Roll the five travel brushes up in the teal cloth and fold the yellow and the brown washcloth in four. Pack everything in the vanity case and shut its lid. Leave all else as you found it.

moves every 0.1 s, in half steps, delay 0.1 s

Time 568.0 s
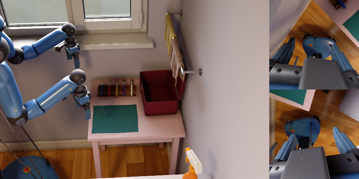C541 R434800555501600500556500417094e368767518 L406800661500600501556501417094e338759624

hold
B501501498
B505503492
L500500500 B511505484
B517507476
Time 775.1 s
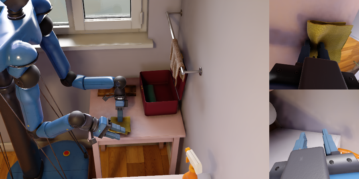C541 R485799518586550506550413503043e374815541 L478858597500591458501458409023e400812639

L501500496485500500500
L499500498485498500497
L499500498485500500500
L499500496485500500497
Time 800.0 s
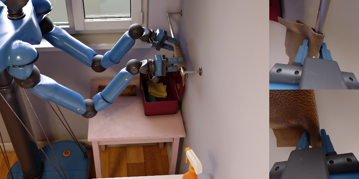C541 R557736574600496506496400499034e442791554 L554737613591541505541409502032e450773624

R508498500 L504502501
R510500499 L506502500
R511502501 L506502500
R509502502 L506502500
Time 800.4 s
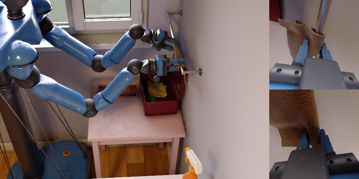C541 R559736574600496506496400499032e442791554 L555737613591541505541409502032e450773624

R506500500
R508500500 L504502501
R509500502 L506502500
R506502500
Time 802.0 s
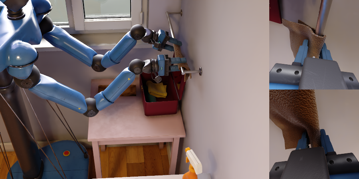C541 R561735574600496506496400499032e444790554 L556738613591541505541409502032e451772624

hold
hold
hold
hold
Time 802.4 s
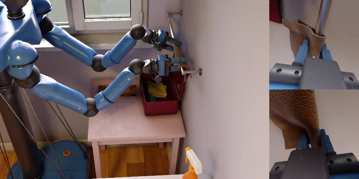C541 R561735574600496506496400499032e444790554 L556738613591541505541409502032e451772624

hold
hold
R502498499 L504496501
R502492499 L506494500
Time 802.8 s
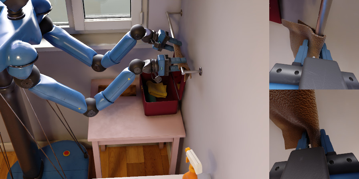C541 R561735574600496506496400499032e444790554 L557738613591541505541409502032e451772624

R502492499 L504492501
R500494500 L500492500
R494496502 L496494499
R492496500 L492494500
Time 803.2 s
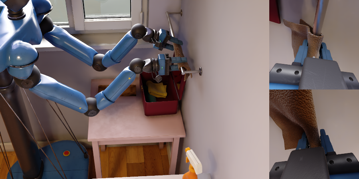C541 R561734574600497506497400499032e444789555 L557737613591541505541409502033e452771624

R489498499 L492494500
R489498499 L492494500
R492498500 L491494498
R494498500 L491494498
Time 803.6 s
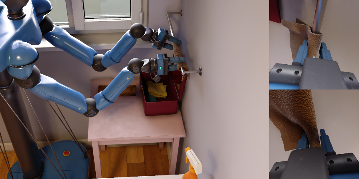C541 R559734574600496506497400499032e443790554 L556736613591541505541409502032e451772624

L494496500
hold
R498500501
hold
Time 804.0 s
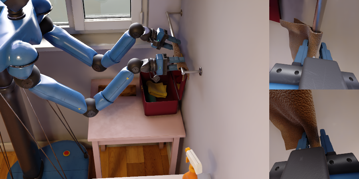C541 R559734574600497506497400499032e443790554 L555735613591541505541409502032e451772624

hold
hold
L498498501
hold
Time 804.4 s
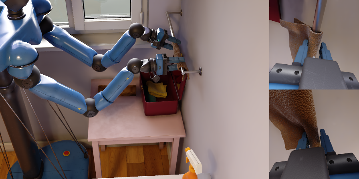C541 R559734574600497506497400499032e443790554 L555735613591541505541409502032e451772624

L498498501
hold
hold
hold
R498498501500500500496 L498498501500500500495
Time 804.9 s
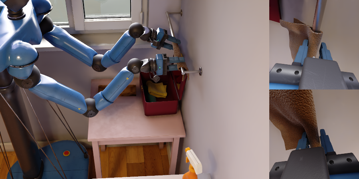C541 R559734574600497506497400499032e443790554 L555735613591541505541409502032e451772624

hold
R500500500
hold
R498498501500500500497
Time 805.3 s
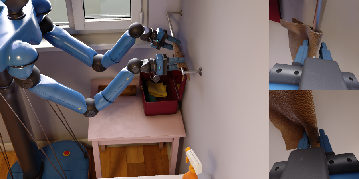C541 R559735574600497506497400499028e443790554 L554735613591541505541409502029e451772624

R498498501500500500490 L500496500
R498498501499500498497 L500496500502500499494
hold
L500494500499500498500
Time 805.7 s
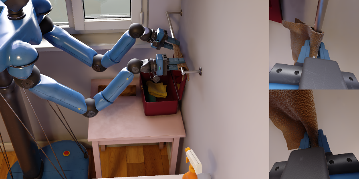C541 R559735574600496506496400500023e443790554 L554736613591542506542409502024e451772624

hold
R498498501500500500494 L500494500499500498494
hold
hold
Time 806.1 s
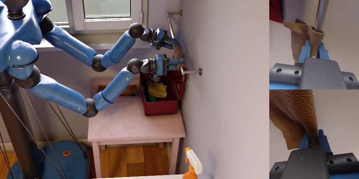C541 R559735574600496506496400500024e443790554 L554736613591542506542409502022e451772624

hold
hold
hold
hold
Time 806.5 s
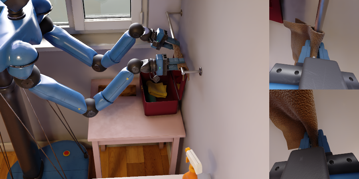C541 R559735574600496506496400500022e443790554 L554736613591542506542409502022e451772624

hold
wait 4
R498494501
hold
hold
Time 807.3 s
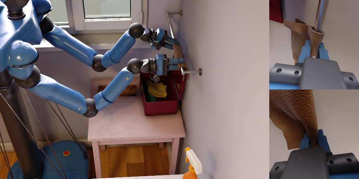C541 R559735574600497506497400500022e443790554 L554736613591542506542409502022e451772624

R494494500 L500490500
R492494500502500499500 L500490500499500496500
R489494499 L500488500
R487494499 L498488501
R487494499 L496486501501500496500
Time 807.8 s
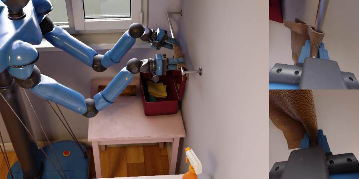C541 R558735574600497506497400500022e442791554 L554736613591542505542409502022e451772624

R487494499501500498500 L496486499
R487494499 L494484500498500494500
R485494500502500499492 L494482500498500494492
R485494498 L492482500
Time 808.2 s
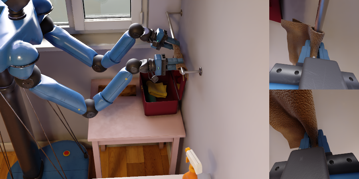C541 R557735574600497506497400499022e442791554 L554736613591541505541409502022e451773624

R483494498 L489480499
R483494498499500498500 L487480499501500496490
R483494498499500498490 L483478498
R481494499 L481478499
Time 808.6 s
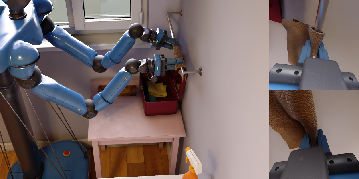C541 R556735574600496506496400499021e441792554 L554736613591541506541409502021e450773624

R477494498 L479476497
R475494498 L479476497
R475494498 L477476498
R475494498 L477476498
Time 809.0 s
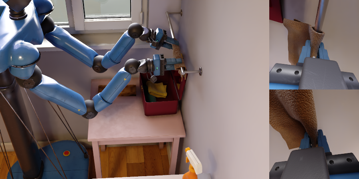C541 R555735574600496506496400499021e440792554 L553736613591541506541409502021e450773623

R475494498 L477476498
R477494498 L477476498
R481494497502500499490 L479476497
R489494499502500499493 L487480499500500494490
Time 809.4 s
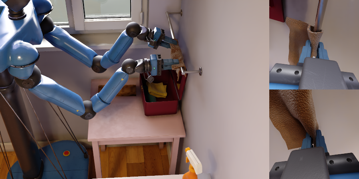C541 R551734574600496506496400499012e439794554 L549733612591541505541409502013e450773623

R498506499500500500494 L500510500500500500494
R504510499498500501494 L504514501501500502494
R500504500500500500494 L500506500501500502494
R492498500 L492498500
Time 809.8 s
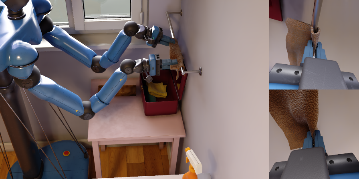C541 R550735574600496506496400499009e438794554 L549732612592539505539408502008e450773623

R487498499 L487496499
hold
hold
hold
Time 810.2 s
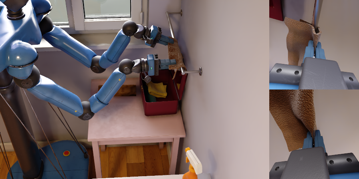C541 R548734573600496506496400498009e437795554 L547731612592539505539408502008e450774623

hold
hold
hold
hold
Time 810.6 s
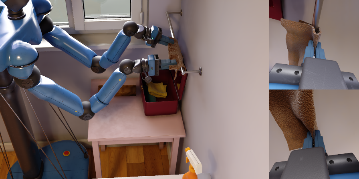C541 R549735573600496506496400498009e437795554 L548732612592540505540408502008e450774623

hold
hold
hold
R500500500
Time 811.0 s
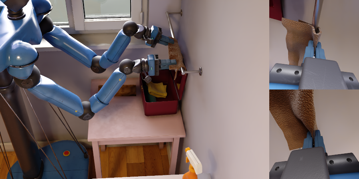C541 R549735573600496506496400498009e437795554 L548732612592540505540408502008e450773623

hold
hold
hold
hold
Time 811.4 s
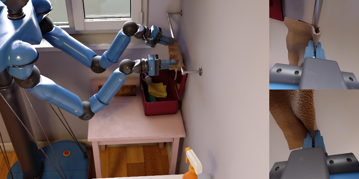C541 R549735573600496506496400498009e437795554 L547732612592540505539408502008e450773623

hold
hold
hold
hold
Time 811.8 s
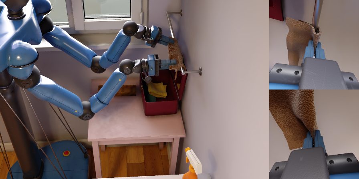C541 R549735573600496506496400498009e437795554 L548732612592540505540408502008e450773623

hold
hold
hold
hold
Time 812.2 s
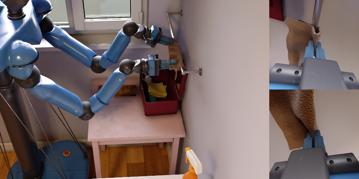C541 R549735573600496506496400498009e437795554 L548732612592540505540408502008e450773623

hold
hold
hold
hold
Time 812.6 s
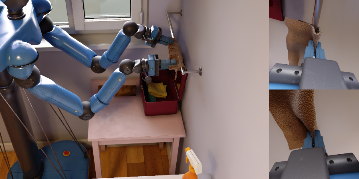C541 R549735573600496506496400498009e437795554 L548732612592540505540408502008e450773623

R491494498499500504500 L489498499499500496500
R481488499499500511500 L475498498499500490500
R465484499497500519500 L456496499502500483500
R451482501497500526500 L442496499502500477500
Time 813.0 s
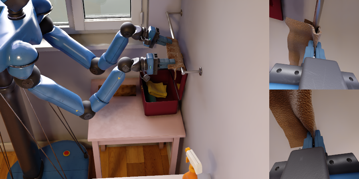C541 R546733573600502506502400499009e438794554 L544732612594535505535406502008e448776623

R440486501497500526500 L431498498500500477500
R434496501496500524500 L425500499500498484500
R428502501499502519500 L424502502500498494500
R426508503499502513500 L426506503501500504500
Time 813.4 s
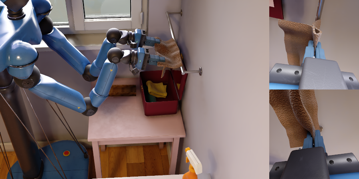C541 R533731573598520506520402501009e441791557 L528731612598521506521402502008e437788622

R436518507499500511500 L438514506501500510500
R449526510499500511500 L451526509499500513500
R459544511499500513500 L460544513499500513500
R465562516500500515500 L467562515499500513500
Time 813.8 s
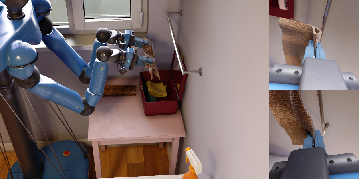C541 R519736575596528506528404502009e437794560 L515736614596528505528404502008e432793622

R469576516500500515500 L471574516500500515500
R471582516498500515500 L472580518500500515500
R473580515498500515500 L473580515500500515500
R475576515500500515500 L475576515498498515500
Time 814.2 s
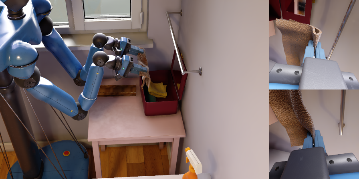C541 R513753579592538505538408503009e427801559 L509752617593538505538407502008e423801627

R477574516500500515500 L477572516498498515500
R479572516499500513500 L479572516500500515500
R479572516499500513500 L479572516499500513500
R479572514498500515500 L479570516499500513500
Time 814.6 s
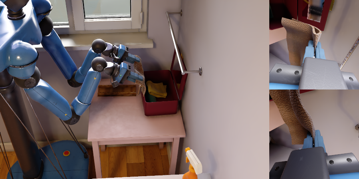C541 R508770582588547505547412503009e417807557 L504769621588547506547412503007e413807632

R479572516498500515500 L481572513500500515500
R481572515500500515500 L483572513498500515500
R485572512500500515500 L485572512498500515500
R486574510500500515500 L486574510500500515500
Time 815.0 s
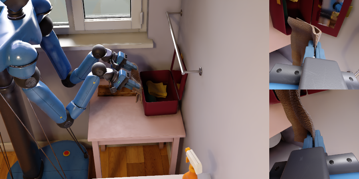C541 R504786585582556505556417503009e409810554 L500785624583556505556417504007e403811636

R488574507500500515500 L488574507500500515500
R489572505499500513500 L489572505499500513500
R489572505499500513500 L489572505499500513500
R489574505499500513500 L491574505499500513500
